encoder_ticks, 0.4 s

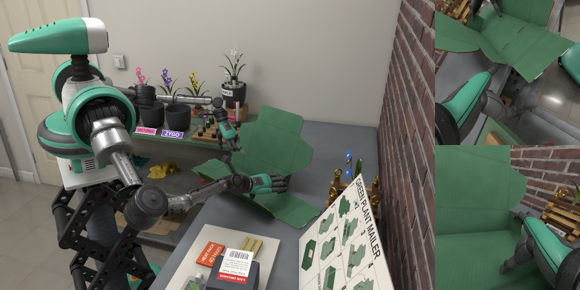R joints 3 57 -21 101 23 -22 67, 534 -305 886, 40 39 -83, 91 -29 30, 96, tips 1 -4 122, 21 128 108, 4 131 108, -12 131 104, -31 125 84. L joints 66 15 -67 46 84 -70 -62, 577 75 874, -3 18 -98, -10 98 19, 96, tips 15 -21 125, 27 -145 96, 4 -155 101, -9 -32 68, -19 -31 70. Torso joints 331. Base. Camera -122 -1234 1650, 40 80 -45, 88 -47 -4
2088,2694,1806,3202,2305,1797,2813,96,1,-4,122,21,128,108,4,131,108,-12,131,104,-31,125,84,2805,2218,1290,2574,3007,1248,1347,96,15,-21,125,27,-145,96,4,-155,101,-9,-32,68,-19,-31,70,331,0,0,2048

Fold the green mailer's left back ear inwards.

2076,2673,1816,3191,2280,1811,2815,96,0,-6,121,19,131,107,6,128,109,-13,130,105,-31,125,83,2754,2293,1275,2803,2949,1303,1552,96,15,-21,125,28,-147,92,4,-156,99,-9,-32,68,-19,-33,63,331,0,0,2048
